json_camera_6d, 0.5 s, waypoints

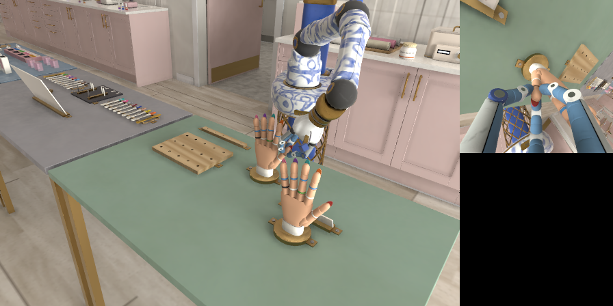R 174 -9 1033, -42 55 72, -57 -78 26, 12, tips 0 -14 146, 12 7 146, -12 7 146. Base. Camera 622, 2 -87 -49
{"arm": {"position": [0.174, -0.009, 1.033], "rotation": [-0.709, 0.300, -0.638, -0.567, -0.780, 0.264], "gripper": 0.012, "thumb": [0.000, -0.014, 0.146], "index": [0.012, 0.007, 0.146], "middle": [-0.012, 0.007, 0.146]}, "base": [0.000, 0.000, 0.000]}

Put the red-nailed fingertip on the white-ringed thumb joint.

{"arm": {"position": [0.173, -0.007, 1.036], "rotation": [-0.690, 0.325, -0.646, -0.592, -0.768, 0.245], "gripper": 0.000, "thumb": [0.002, 0.001, 0.138], "index": [-0.009, -0.004, 0.133], "middle": [0.005, -0.003, 0.136]}, "base": [0.000, 0.000, 0.000]}
